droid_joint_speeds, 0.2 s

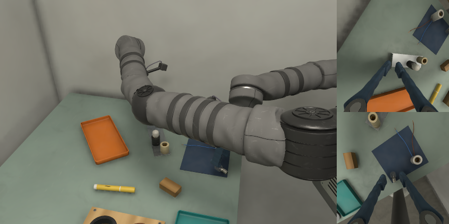R joints 79 -21 -91 85 -142 103 30, 333 283 61, 11 15 -98, 69 -72 -3, 40. L joints 73 47 -65 50 -141 130 -134, 583 466 61, -21 -22 -95, -98 0 21, 14. Camera -326 551 733, 80 -13 -59, -17 -99 -1

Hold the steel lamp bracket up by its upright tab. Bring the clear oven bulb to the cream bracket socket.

[-0.17, -0.01, -0.13, -0.10, -0.03, -0.12, 0.01, 0.68, -0.20, -0.03, 0.09, 0.01, 0.03, -0.23, 0.13, 0.89]
